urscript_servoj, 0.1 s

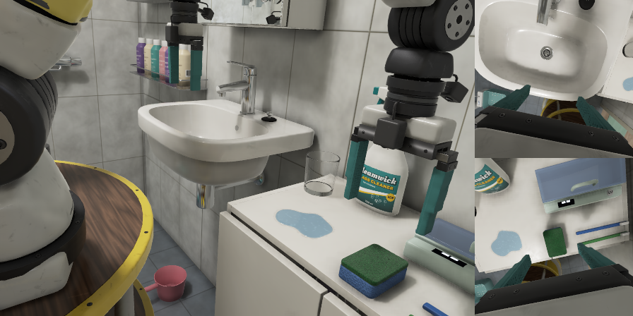R joints 16 25 -3 105 -10 47 -11, 549 -325 128, -1 0 -100, 0 -100 0, 110. L joints 3 11 -7 110 -9 57 -5, 511 258 229, 0 0 -100, 0 -100 0, 110. Camera 90 -564 359, 56 75 -34, 81 -58 6
servoj([0.2754, 0.4396, -0.0452, 1.8408, -0.1804, 0.8239, -0.1970]) # right
rq_move(0) # right
servoj([0.0546, 0.1960, -0.1170, 1.9204, -0.1577, 0.9993, -0.0851]) # left
rq_move(0) # left

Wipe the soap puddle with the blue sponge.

servoj([0.2887, 0.4782, -0.0507, 1.8574, -0.1848, 0.7615, -0.2030]) # right
servoj([0.1201, 0.1244, -0.1535, 1.9950, -0.1622, 0.9850, -0.1840]) # left
